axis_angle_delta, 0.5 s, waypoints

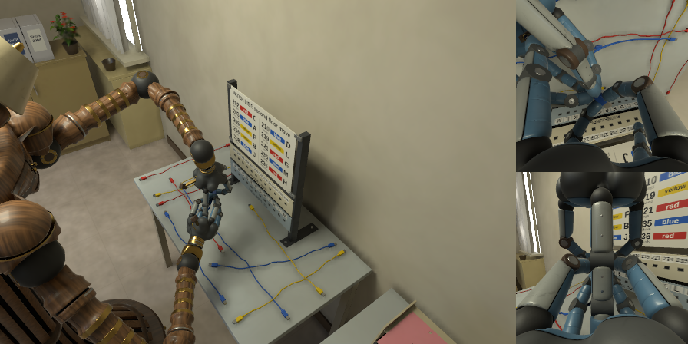R 625 68 1023, 61 73 31, 68 -29 -67, 5, tips 0 -13 177, 12 0 177, 0 11 177, -13 1 178. L 644 93 1028, 18 22 -96, -78 63 0, 9, tips 0 15 162, 127 0 172, 0 -14 162, -122 0 175. Base. Camera 365 -934 2049, 31 69 -65, 92 -40 2

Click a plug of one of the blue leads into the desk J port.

right position: 0.1 0.2 0.0; gripper: 0.0; thumb: 0.0 0.7 -0.3; index: -1.0 0.0 -0.6; middle: 0.0 -0.9 -0.5; ring: 1.1 0.0 -0.6
left position: -0.2 -0.3 0.0; rotation: -0.79 0.62 0.00 20.9; gripper: 0.0; thumb: 0.0 0.0 0.0; index: 0.2 0.0 -0.1; middle: 0.0 0.2 -0.1; ring: -0.1 0.0 0.0
base: 0.0 0.0 0.0
